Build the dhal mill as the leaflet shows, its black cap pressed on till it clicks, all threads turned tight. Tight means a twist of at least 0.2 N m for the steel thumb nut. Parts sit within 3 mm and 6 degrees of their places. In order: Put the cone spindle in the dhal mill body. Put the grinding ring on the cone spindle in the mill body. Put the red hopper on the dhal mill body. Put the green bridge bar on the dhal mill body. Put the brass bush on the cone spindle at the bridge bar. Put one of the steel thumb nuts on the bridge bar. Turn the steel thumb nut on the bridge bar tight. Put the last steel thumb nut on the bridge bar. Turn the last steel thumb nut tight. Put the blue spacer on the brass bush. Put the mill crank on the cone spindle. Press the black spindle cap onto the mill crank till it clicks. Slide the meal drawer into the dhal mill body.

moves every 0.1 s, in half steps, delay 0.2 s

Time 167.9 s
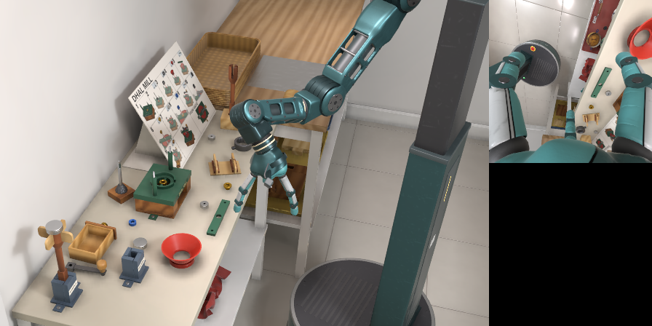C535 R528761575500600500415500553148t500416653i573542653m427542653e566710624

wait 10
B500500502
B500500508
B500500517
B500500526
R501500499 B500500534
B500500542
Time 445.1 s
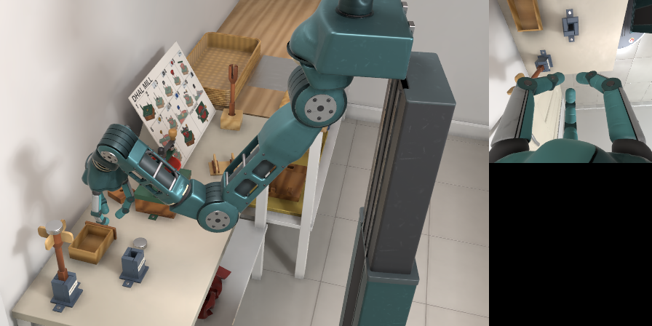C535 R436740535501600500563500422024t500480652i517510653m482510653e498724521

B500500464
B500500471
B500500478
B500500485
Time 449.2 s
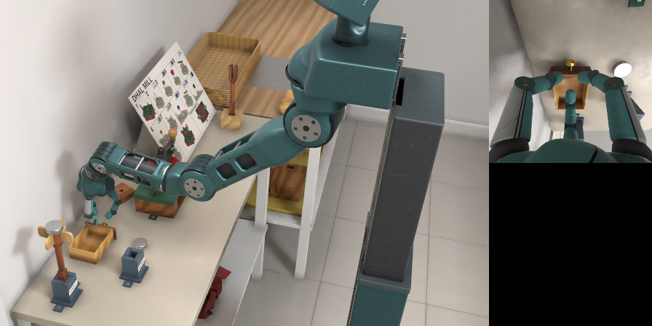C535 R415790587500600500568500427029t500477652i520511653m480511653e488727550

hold
hold
hold
hold
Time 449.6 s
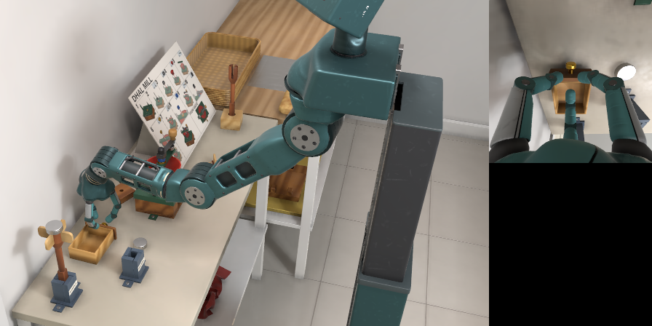C535 R415792587500600500568500427029t500477652i520511653m480511653e488732549

hold
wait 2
R500502500
R500506500
R499510501501500499500
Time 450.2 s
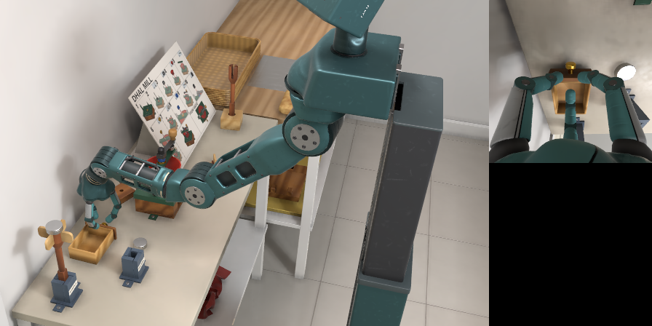C535 R415792587500600500568500427029t500477652i520511653m480511653e488731549

R499510501
R500510500
R501512501
R501512501
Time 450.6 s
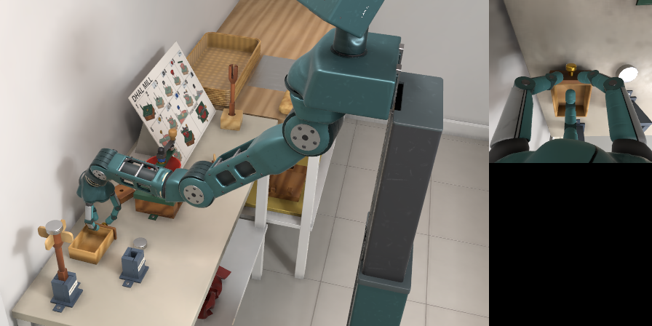C535 R415794587500600500569500427029t500477652i520511653m480511653e488731550

R500510500
R500510500
R501510499
R500508500
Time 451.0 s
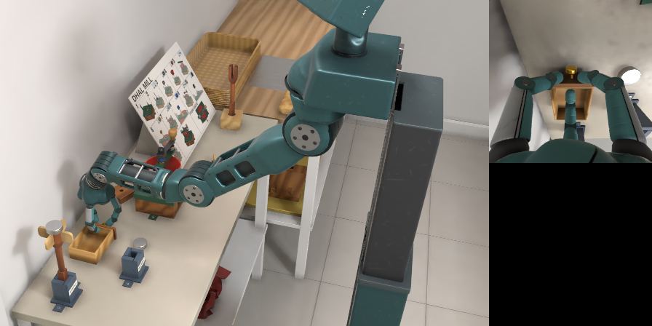C535 R415796587500600500568500427029t500477652i520511653m480511653e487731550

hold
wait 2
Rt500505500i495497500m505497500
hold
Rt500505500i495497500m505497500
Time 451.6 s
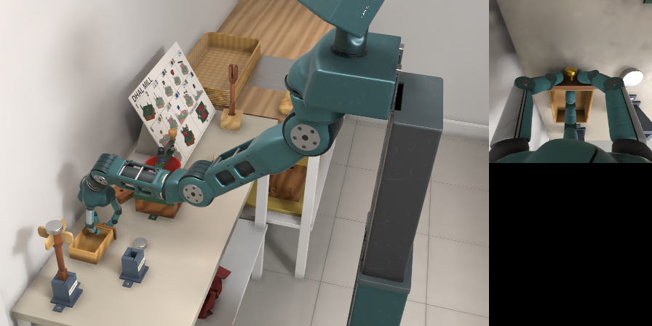C535 R415798587500600500568500427029t500477652i520511653m480511653e487730550

Rt500505500i495497500m501499500
Rt500505500i499500499
Rt500505500i500500499
Rt500506500
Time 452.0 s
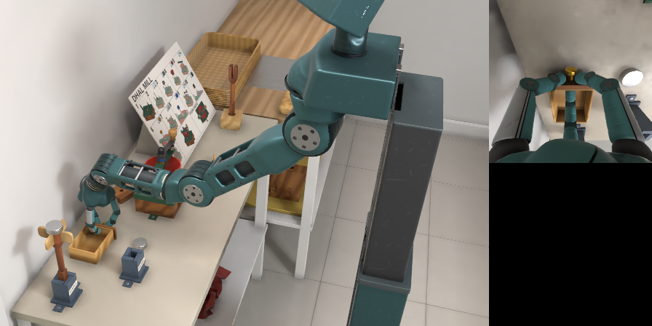C535 R415798587500600500568500427019t500483653i515509653m484509653e487730550

Rt500506499
Rt500507496i492495496m511494494
Rt500517489i478487486m526485483
Rt500526481i468482474m537479470
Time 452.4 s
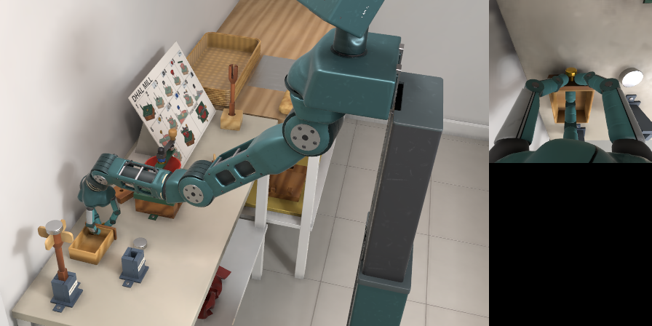C535 R415798587500600500568500427017t500487654i515508652m483510654e487730550

Rt500526481i470483475m540477466
Rt500523484i474485478m541477465
Rt500521485i475486479m539478468
Rt500522484i473485476
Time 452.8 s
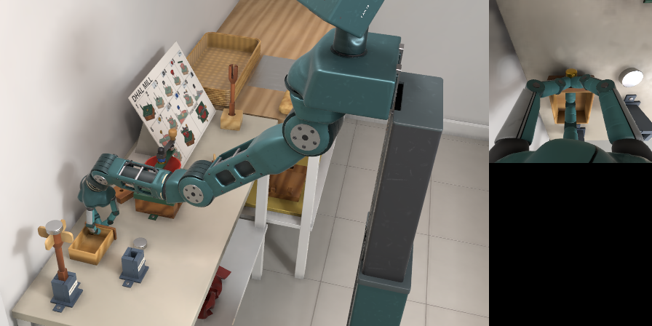C535 R415798587500600500569500427006t500493649i507504648m483510653e487730550

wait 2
R501482501
R507466502500502500500
R531456507500508500500
R559454510501516499500
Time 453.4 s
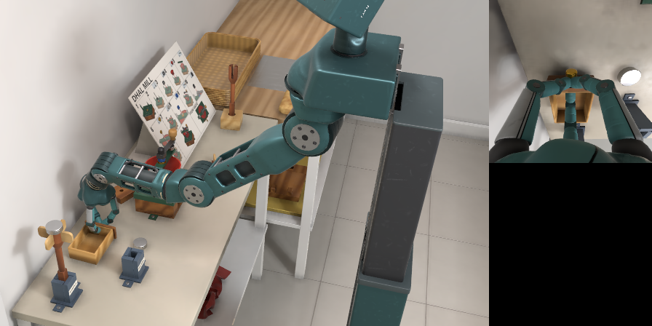C535 R415796588500600500568500427006t500494649i506504648m483510653e488731550

R589464513500524497500
R604474515500530497500
R614484513499534496500
R614484511499534496500
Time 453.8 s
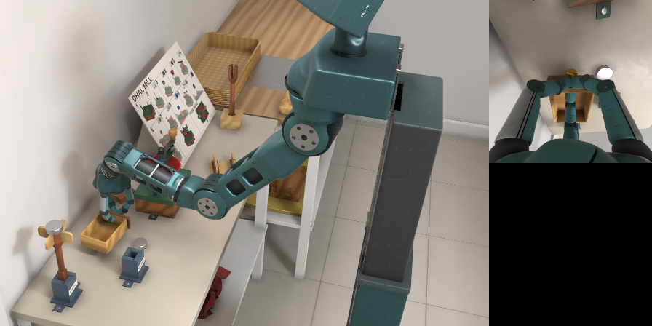C535 R429788589501600500558500419006t500494649i506504648m483510653e496739548

R614484508499536496500
R612482508500538497500
R607482506500540494500
R602482506500540494500
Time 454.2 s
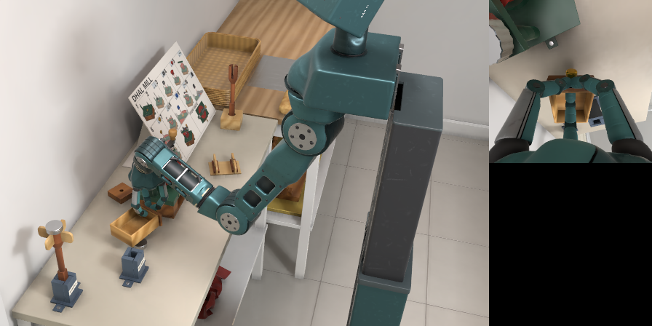C535 R449785591502600500540499408006t500494649i506504648m483510653e510748545

R593482509500540494500
R585482511500540494500
R573480516502542496500
R566480520502542496500
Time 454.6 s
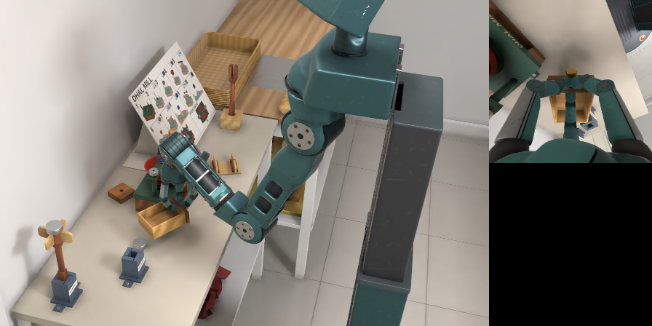C535 R473780592505600499509499400006t500494649i506504648m483510653e520752543

R556480527502540496500
R548480534502540496500
R543482540503540494500
R540484545503540494500
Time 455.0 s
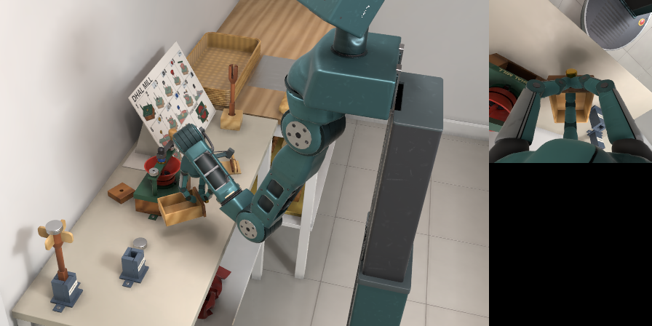C535 R486776597507600499480500402006t500494649i506504648m483510653e523753544

R535490552503540494500
R534500556503540494500
R534522559503538494500
R532542558503536497500
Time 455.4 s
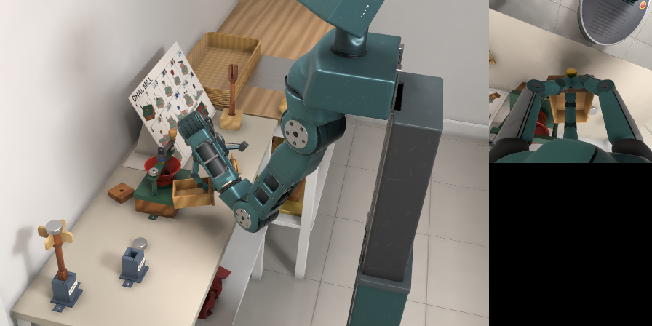C535 R493774605509600498456502410006t500494649i506504648m483510653e521750551

R524562543503528497500
R515572527503516497500
R505564511501506499500
R503546503501502501500
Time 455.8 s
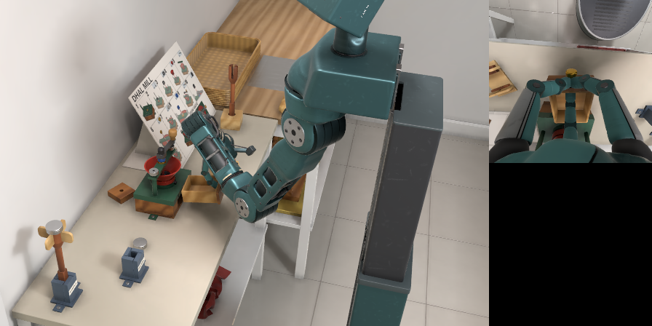C535 R500782616511599497435505424006t500494649i506504648m483510653e521748557

R500524500
hold
hold
hold
